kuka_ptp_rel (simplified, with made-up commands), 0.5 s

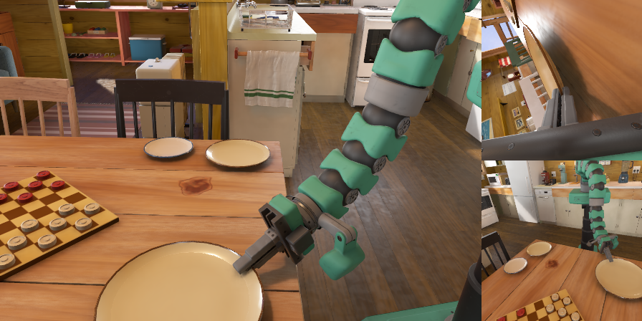R joints 21 27 -27 21 10 -18 -81, 751 153 31, 85 31 -43, -42 -9 -90, 2. Torso joints 411. Camera 855 618 459, -19 -88 -45, -98 20 1

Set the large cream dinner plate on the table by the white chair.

PTP_REL {A1 0.06, A2 0.15, A3 0.15, A4 -0.09, A5 -0.14, A6 0.02, A7 -0.42}
GRIP(28.5)
